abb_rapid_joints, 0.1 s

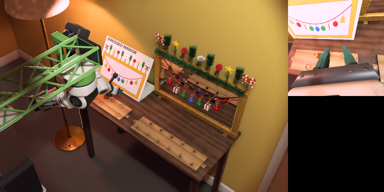R joints -107 58 106 126 -28 -60 140, 729 198 136, 69 16 -70, 23 -97 0, 43. Torso joints 430. Base. Camera -329 -943 1545, 55 48 -69, 66 -75 0
MoveAbsJ [-106.9,58.3,106.1,125.6,-27.8,-59.9,139.6], vmax, fine, tool0;
g_MoveTo 42.9;
Set_torso [430.2];
Set_base [0.0,0.0,0.0];

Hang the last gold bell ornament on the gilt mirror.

MoveAbsJ [-112.5,63.2,108.4,120.2,-32.9,-49.9,143.6], vmax, fine, tool0;
